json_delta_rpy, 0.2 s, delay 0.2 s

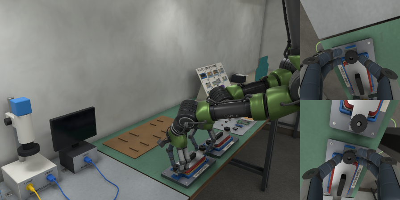R 335 51 63, -5 -2 -100, -93 -35 5, 35, tips 0 -27 145, 12 25 147, -12 26 147. L 330 247 64, -5 1 -100, 94 -34 -5, 34, tips 0 26 145, 12 -25 146, -12 -25 147. Base. Camera -114 898 569, 63 -71 -30, -75 -66 -1

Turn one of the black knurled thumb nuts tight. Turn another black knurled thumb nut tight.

{"right": {"rotation": {"roll": -0.2, "pitch": 0.2, "yaw": 0.7}}, "left": {"position": {"x": 0.3, "y": 0.3, "z": 0.0}, "rotation": {"roll": 0.0, "pitch": 0.0, "yaw": 0.8}}}
